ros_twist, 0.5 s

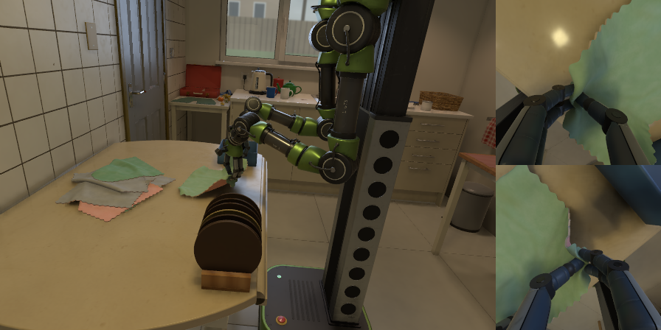R 400 -178 871, 1 0 -100, -69 -73 0, 0, tips 0 0 144, 12 9 149, -12 15 143. L 406 17 862, 0 -1 -100, 70 -71 1, 0, tips 0 2 146, 12 -9 147, -12 -10 147. Base. Camera 305 1119 1342, 3 -93 -36, -100 -6 6

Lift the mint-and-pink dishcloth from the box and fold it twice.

right_twist: {linear: {x: 0.013, y: 0.037, z: 0.130}, angular: {x: 0.00, y: -0.01, z: -0.04}}
right_gripper: {position: 0.000}
right_thumb: {thumb_x: 0.000, thumb_y: 0.000, thumb_z: 0.000}
right_index: {index_x: 0.000, index_y: 0.000, index_z: 0.000}
right_middle: {middle_x: 0.000, middle_y: 0.000, middle_z: 0.000}
left_twist: {linear: {x: 0.003, y: 0.038, z: 0.139}, angular: {x: 0.00, y: -0.02, z: 0.02}}
left_gripper: {position: 0.000}
left_thumb: {thumb_x: 0.000, thumb_y: 0.000, thumb_z: 0.000}
left_index: {index_x: 0.000, index_y: 0.000, index_z: 0.000}
left_middle: {middle_x: 0.000, middle_y: 0.000, middle_z: 0.000}
cmd_vel: {linear: {x: 0.000, y: 0.000}, angular: {z: 0.000}}
